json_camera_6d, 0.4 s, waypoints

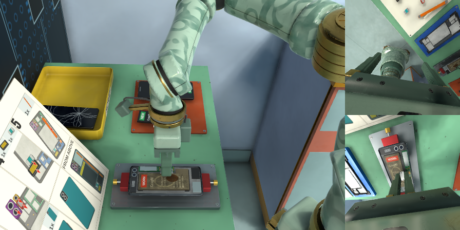R -13 108 715, -2 83 56, -2 -56 83, 11. L 159 214 417, -4 74 67, -58 -56 58, 110. Base. Camera 612, 4 -74 -67
{"right": {"position": [-0.013, 0.108, 0.715], "rotation": [-1.000, -0.006, -0.030, -0.021, -0.560, 0.828], "gripper": 0.011}, "left": {"position": [0.159, 0.214, 0.417], "rotation": [-0.810, 0.373, -0.452, -0.585, -0.563, 0.584], "gripper": 0.110}, "base": [0.000, 0.000, 0.000]}

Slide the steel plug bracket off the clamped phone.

{"right": {"position": [-0.014, 0.064, 0.762], "rotation": [-0.999, -0.010, -0.031, -0.018, -0.611, 0.792], "gripper": 0.007}, "left": {"position": [0.159, 0.214, 0.416], "rotation": [-0.810, 0.372, -0.452, -0.585, -0.563, 0.584], "gripper": 0.110}, "base": [0.000, 0.000, 0.000]}
